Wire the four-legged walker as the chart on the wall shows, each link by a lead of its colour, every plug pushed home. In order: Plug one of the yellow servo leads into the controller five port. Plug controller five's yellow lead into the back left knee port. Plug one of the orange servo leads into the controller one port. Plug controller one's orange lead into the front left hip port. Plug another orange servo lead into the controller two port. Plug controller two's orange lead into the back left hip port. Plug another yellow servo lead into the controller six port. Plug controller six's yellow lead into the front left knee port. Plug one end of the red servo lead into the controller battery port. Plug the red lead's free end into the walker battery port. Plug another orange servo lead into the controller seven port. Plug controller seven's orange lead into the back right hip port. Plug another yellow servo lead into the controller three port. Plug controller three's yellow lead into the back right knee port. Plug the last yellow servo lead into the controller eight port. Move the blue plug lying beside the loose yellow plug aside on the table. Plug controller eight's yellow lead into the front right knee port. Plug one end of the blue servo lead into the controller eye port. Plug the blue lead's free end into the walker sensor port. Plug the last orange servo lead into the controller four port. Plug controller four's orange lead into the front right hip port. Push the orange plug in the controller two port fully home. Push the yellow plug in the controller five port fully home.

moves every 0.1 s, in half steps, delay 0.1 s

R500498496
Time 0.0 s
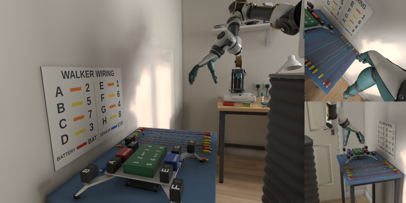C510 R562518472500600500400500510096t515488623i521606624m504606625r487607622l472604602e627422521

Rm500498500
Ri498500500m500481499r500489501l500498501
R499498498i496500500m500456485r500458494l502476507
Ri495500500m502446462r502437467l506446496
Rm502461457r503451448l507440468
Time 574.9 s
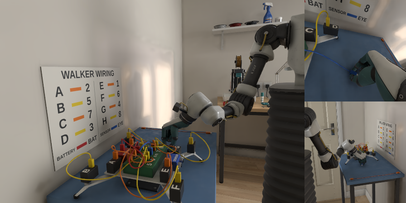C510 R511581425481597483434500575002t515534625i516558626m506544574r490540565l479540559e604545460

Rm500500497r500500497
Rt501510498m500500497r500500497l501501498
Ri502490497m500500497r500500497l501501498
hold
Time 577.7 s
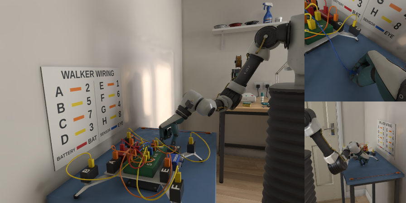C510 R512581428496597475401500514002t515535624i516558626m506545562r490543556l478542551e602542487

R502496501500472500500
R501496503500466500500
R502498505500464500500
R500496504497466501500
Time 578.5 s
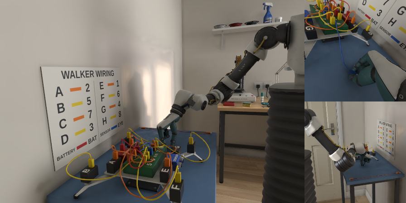C510 R513581430506597475403500475002t516534625i516558626m506545562r490543556l478542551e597535499

hold
hold
hold
hold
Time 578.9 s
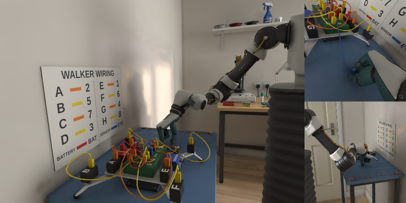C510 R513581430507597475404500473002t516534625i516558626m506545562r490543556l478542551e596534500

R501498498
hold
hold
hold
Rt500505499i500495499
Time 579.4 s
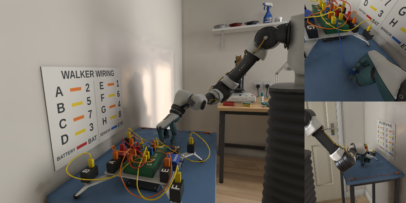C510 R513581430507597475404500473002t516534625i516558626m506545562r490543556l478542551e596534500

Rt499500500i500499500
Rt500498500i500502500
Rt500496500i500504500
Rt500494499i499507499m500500502r500499502l500499502
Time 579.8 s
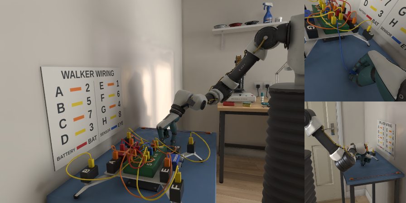C510 R513581430507597475404500473004t516533625i516560626m506545562r490543556l478542551e596534500

Rt499494499m500497504r501496503l500499504
Ri499503500m500499505r500499505l500499502
Rt499500500m500500508r500499503l501498503
Ri500499500m500500508r500500507l501499505
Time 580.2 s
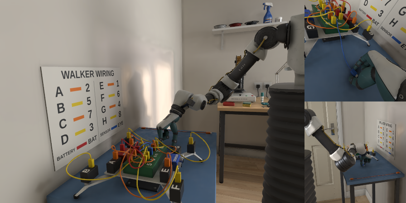C510 R513581430507597475404500473012t515527624i515566626m506543567r490541560l478540554e596535500

Rt500507499i500494498m500500505r500499504l501499504
R503492499t500501500i500499499m500500502
R503480499i500501500m500500501r500500502l500500501
R503458499
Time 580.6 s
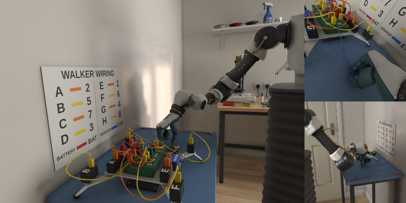C510 R513580430507597475404500473008t515530624i515564625m506543574r490540565l479539559e596534500

R503432499r500500501
R503434499
R501460498
hold
